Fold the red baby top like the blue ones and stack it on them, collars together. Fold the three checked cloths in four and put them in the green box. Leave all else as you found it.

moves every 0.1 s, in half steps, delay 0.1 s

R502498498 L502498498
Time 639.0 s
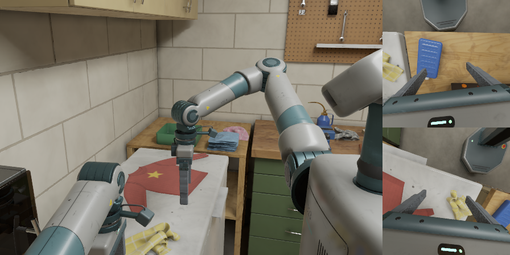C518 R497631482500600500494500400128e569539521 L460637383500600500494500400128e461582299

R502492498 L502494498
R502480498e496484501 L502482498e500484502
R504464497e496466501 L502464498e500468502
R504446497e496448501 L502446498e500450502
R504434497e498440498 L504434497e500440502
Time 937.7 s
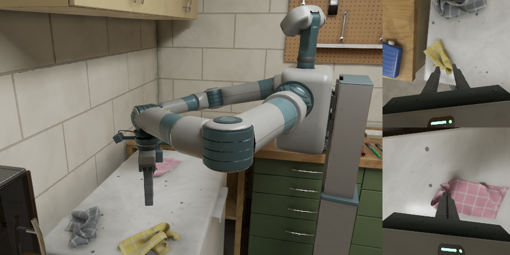C518 R456659590495599488540513591003e531586642 L469630468500600500490500599039e521556401

R517462530479500509500
R517466532477500510500
R520472535477500510500
R520476539475500510500
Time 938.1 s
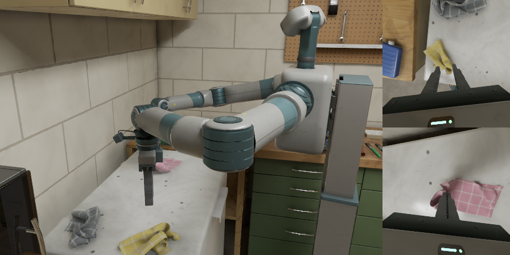C518 R458653595489597476539526588003e537586655 L469630468500600500490500599039e521556401

R523480543477500510500
R523486543477500510500
R523490543477500510500
R523498543479500507500
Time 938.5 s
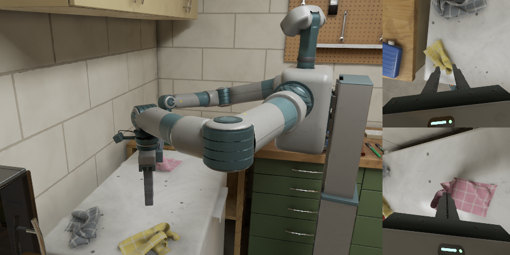C518 R462650602484592464537540584003e547590666 L469630468500600500490500599039e521556401

R523504545481500507500
R523510545483500507500
R523514545485500506500
R523516541487500506500
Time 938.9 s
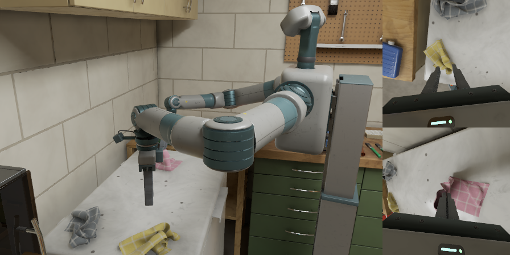C518 R465651610480587454535550579003e556594674 L469630468500600500490500599039e521556401

R520516537487500506500
R517518532
R515518528492500503500
R512518522
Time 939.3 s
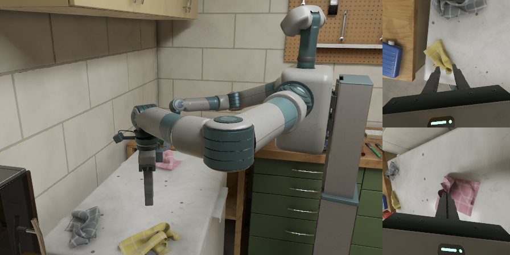C518 R468654616478583448533556575003e563598679 L469630468500600500490500599039e521556401

R509518519496500501500
R508516513
R505512507498500500500
R505508503498500502500
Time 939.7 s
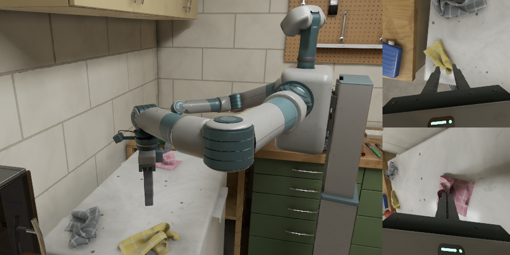C518 R469657619477581446533558574003e566600680 L469630468500600500490500599039e521556401

hold
hold
hold
R505500503498500500500
R505502505496500503500
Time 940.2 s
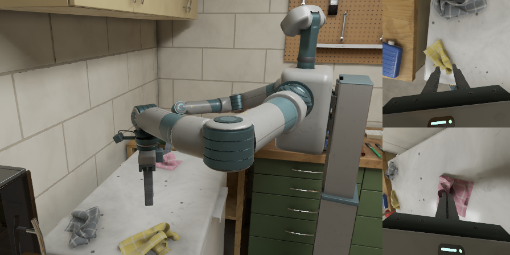C518 R469658619477581446533559574003e567601680 L469630468500600500490500599039e521556401

R506506509492500503500
R506510511489500506500
R508512511485502506500
R508512511485502508500
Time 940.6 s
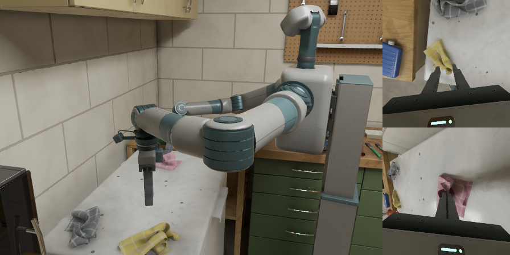C518 R470659620475579443532562572003e569603681 L469630468500600500490500599039e521556401

R507506509485500508500
R505504507487500508510
R505500505490500504507
R505498503494500501512
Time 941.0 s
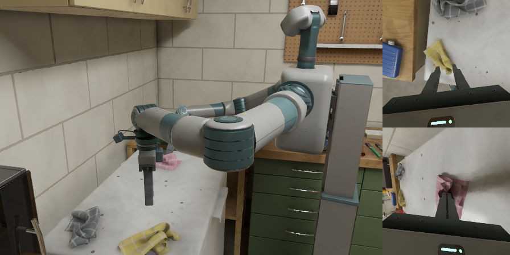C518 R471661621472572437529569566004e573607681 L469630468500600500490500599039e521556401

R503494504498500500500
R503494504500500500513
R505494503
R505492505502500500500
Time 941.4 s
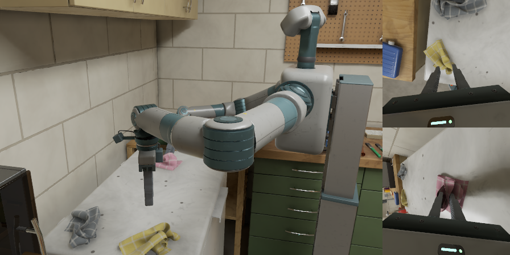C518 R471661622471571435529571565022e574608681 L469630468500600500490500599039e521556401

R508492511504500499500
R509488517508500497503
R514488524510500496500
R515484528510500496500
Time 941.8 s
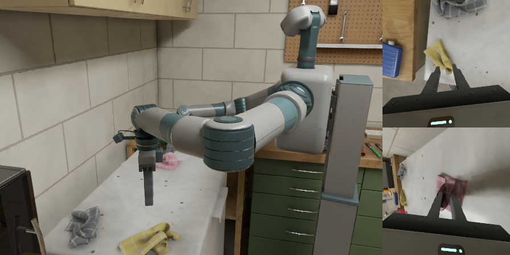C518 R472660623472572437529569566025e574607682 L469630468500600500490500599039e521556401

R517484530510500496500
R515480530513500494500
R515478528519500491500
R514476526523500490500
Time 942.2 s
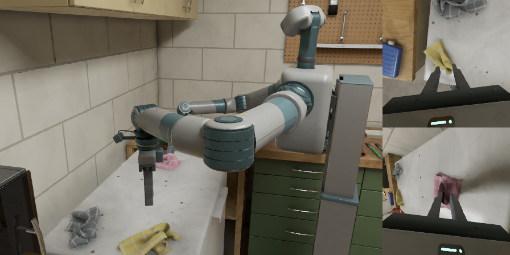C518 R474658628474577441531564570025e575603685 L469630468500600500490500599039e521556401

R512472524526500488500
R512470524526500488500
R512468522526500488500
R511470520525500490500
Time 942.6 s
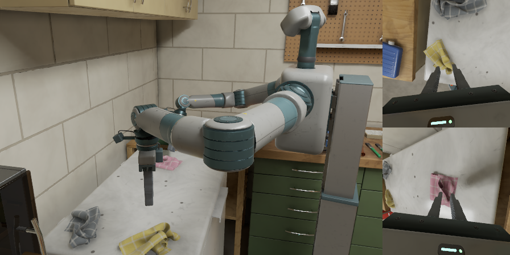C518 R475653632479586453535552578025e572595686 L469630468500600500490500599039e521556401

R511474517521500491500
R508478513515500494500
hold
hold
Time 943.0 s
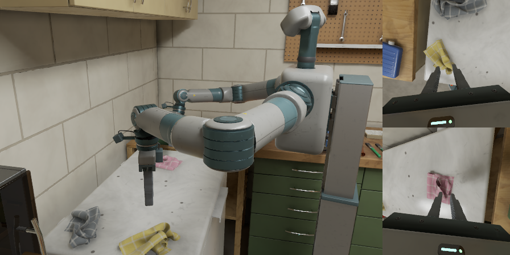C518 R477649635484592464538539584025e569589687 L469630468500600500490500599039e521556401

R504498501
hold
hold
R498498488504500497500
R494498475508500497503
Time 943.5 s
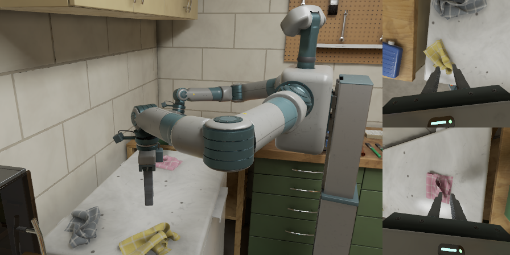C518 R477648636484593466538538585025e568588687 L469630468500600500490500599039e521556401

R485498456513498494500
R481500442519498493500
R475498433523500490500
R477500429526500488504
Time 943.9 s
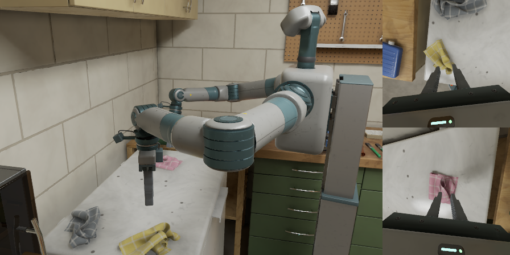C518 R474648628488596473538530588028e562587682 L469630468500600500490500599039e521556401

R477498433526500488500
R480500436527500490500
R481500446527500490500
R484502452527500490500
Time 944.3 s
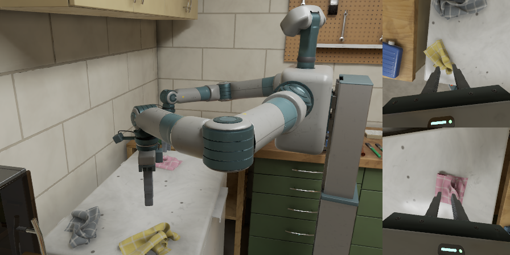C518 R470649617495599488540513591032e548583670 L469630468500600500490500599039e521556401

R488506461521500491500
R490514465513500494500
R491526471
R494534477
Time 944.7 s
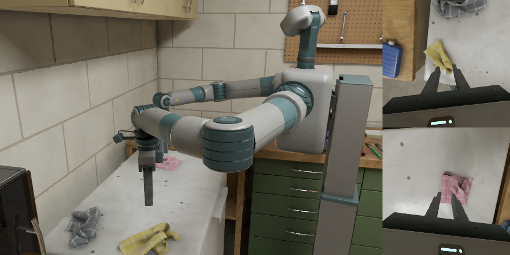C518 R467651609500600499540500591032e539581659 L469630468500600500490500599039e521556401

R496540485
R498540488
R501536494
R502530498
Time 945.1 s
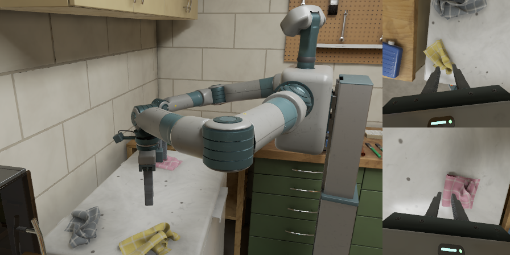C518 R466657607501600500540500591032e537584654 L469630468500600500490500599039e521556401

R504526499
R502522502
R502516502
R502510502
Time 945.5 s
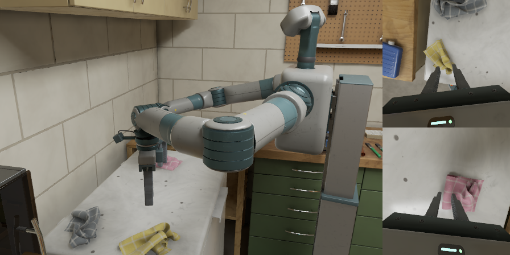C518 R466662606501600500540500592032e537587654 L469630468500600500490500599039e521556401

hold
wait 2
R502500502
R502510502
R502520500
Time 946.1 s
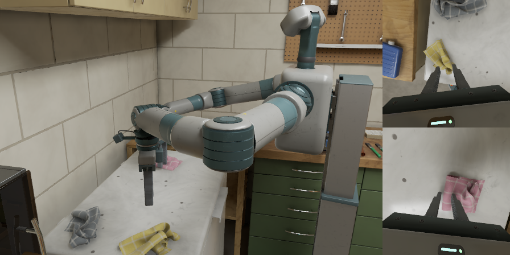C518 R466663606500600500540500592032e537587653 L469630468500600500490500599039e521556401

R504520499
R504514499
R502506502
R502504502
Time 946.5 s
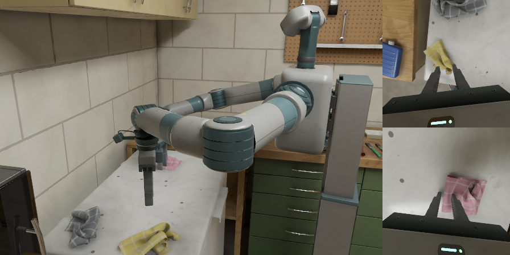C518 R466666606501600500540500592032e537589653 L469630468500600500490500599039e521556401

hold
hold
hold
R504504501500500500493
R505502505
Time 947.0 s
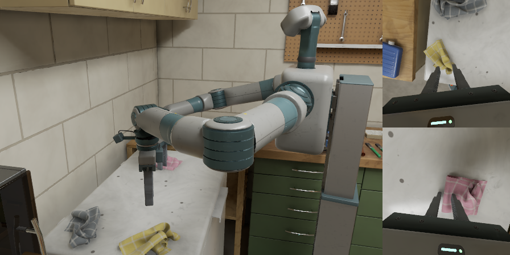C518 R466666606501600500540500592032e537589652 L469630468500600500490500599039e521556401

R505502507500500500492
R507502509
R508502511500500500491
R508502511
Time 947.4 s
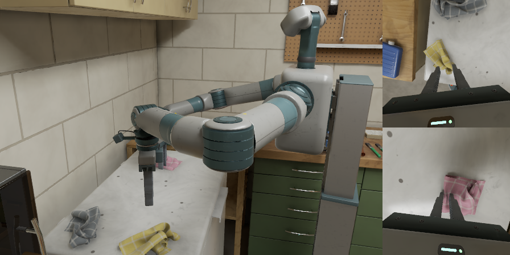C518 R466666607501600500540499592018e537589653 L469630468500600500490500599039e521556401

R508502513500500500495
R508502511
R508502511
R506504509
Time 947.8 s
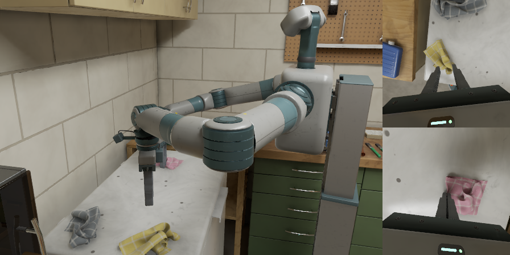C518 R467666609501600500540499592002e538589654 L469630468500600500490500599039e521556401

hold
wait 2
R505500503
R505496503502500500500
R505488505506500499500
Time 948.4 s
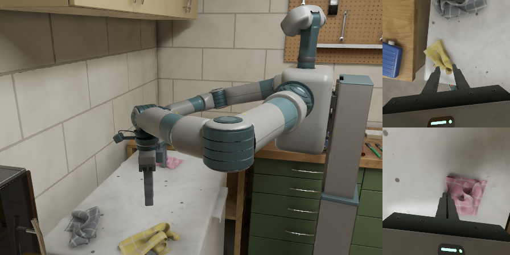C518 R467666609501600500540499592002e539589655 L469630468500600500490500599039e521556401

R503480506508500497500
R503468508510500496500
R505462507510500496500
R506456511510500496500
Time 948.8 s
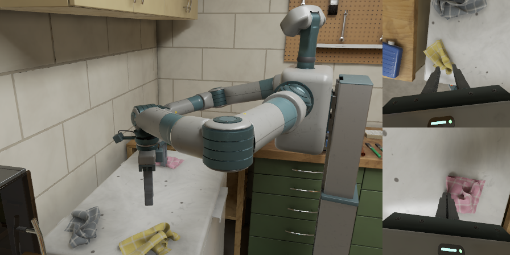C518 R468664610502600504540495591002e537587654 L469630468500600500490500599039e521556401

R508454513508498497500
R509450519
R510444525500496500500
R513438532498496500500
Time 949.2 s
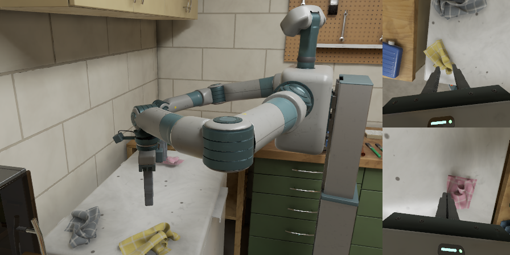C518 R468657612504600509539490591002e536582654 L469630468500600500490500599039e521556401

R514432540496494501500
R517430544
R518432548496496501500
R518434550496496501500
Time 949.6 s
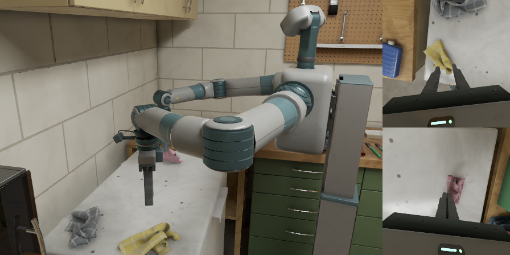C518 R470646618503600507537492593002e539576661 L469630468500600500490500599039e521556401

R516436552496494503500
R517438556496494503500
R518440560497494505500
R518442564495496505500
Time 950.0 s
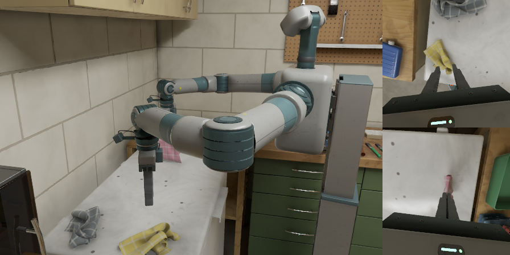C518 R473635627501600506534494594002e544571669 L469630468500600500490500599039e521556401

R517444568495496505500
R517446568
R516452562496496503500
R512462553
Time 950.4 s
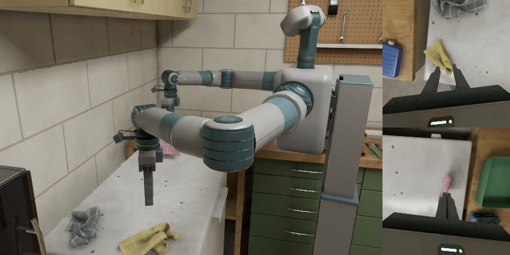C518 R475626638499600503532498595002e551566677 L469630468500600500490500599039e521556401

R510472541498498502500
R508482525
hold
hold
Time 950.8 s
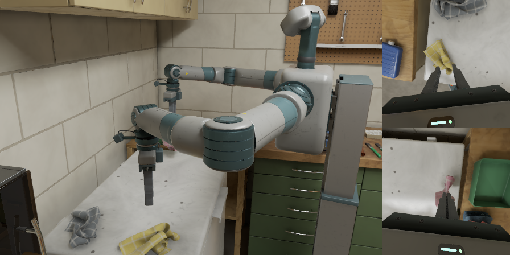C518 R477621645497600501531499595002e555564681 L469630468500600500490500599039e521556401

hold
hold
hold
hold
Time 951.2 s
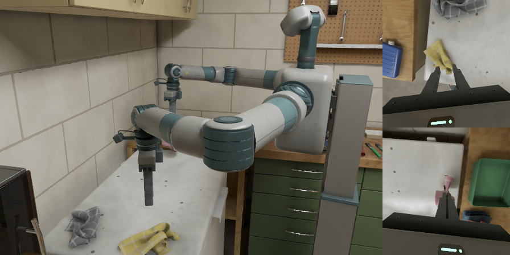C518 R477620646497600502531499595002e555563681 L469630468500600500490500599039e521556401

hold
hold
hold
hold
